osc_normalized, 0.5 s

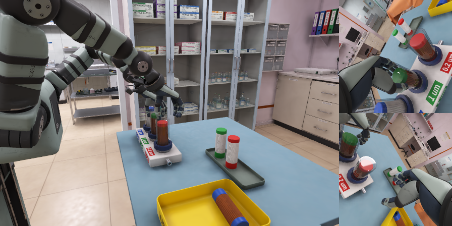R 480 -165 222, 0 0 -100, 98 18 0, 53, tips 13 6 105, 18 72 105, 3 72 105, -10 73 102. L 503 39 160, 0 0 -100, -92 38 0, 47, tips 13 -11 104, 18 -71 106, 3 -71 105, -10 -65 102. Base. Camera 239 -758 438, 37 88 -31, 92 -39 -1

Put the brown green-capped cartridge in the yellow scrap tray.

[0.000, 0.000, 0.000, 0.000, 0.000, 0.000, -0.32, 0.000, 0.000, 0.000, 0.000, 0.000, 0.000, 0.000, 0.000, 0.000, 0.000, 0.000, 0.000, 0.007, 0.001, 0.133, 0.000, 0.000, 0.000, 0.19, 0.000, 0.000, 0.000, 0.000, 0.000, 0.000, 0.000, 0.000, 0.000, -0.001, 0.020, -0.006, 0.000, 0.000, 0.000]
